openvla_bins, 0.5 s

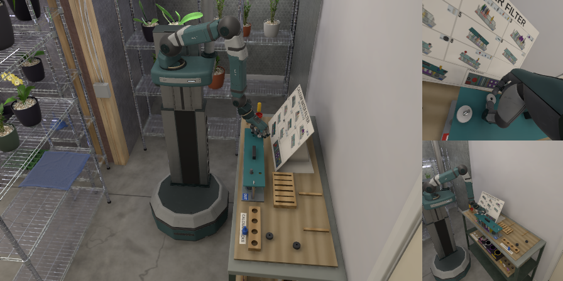R 252 -19 1782, 6 72 69, 83 35 -44, 9, tips 17 29 106, 18 64 108, 6 43 65. Base. Camera 1236, -3 -77 -63

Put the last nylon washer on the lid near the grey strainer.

127 119 121 128 128 128 20 128 126 128 129 129 129 128 128 130 128 128 128
